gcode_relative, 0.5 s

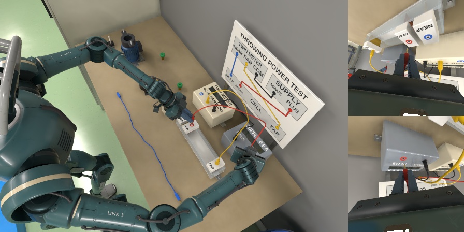R 713 -309 149, 58 41 -70, -58 82 0, 11. L 593 -61 131, 50 -49 -71, 70 71 -1, 11. Base. Camera 287 -506 1031, 23 46 -85, 88 -47 -1

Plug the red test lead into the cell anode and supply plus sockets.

T1 G91 G1 X0.3 Y-0.3 Z-7.0 A-0.2 B0.1 C0.0 S0.0
T2 G91 G1 X-0.7 Y0.4 Z-7.6 A0.0 B0.0 C0.0 S0.0
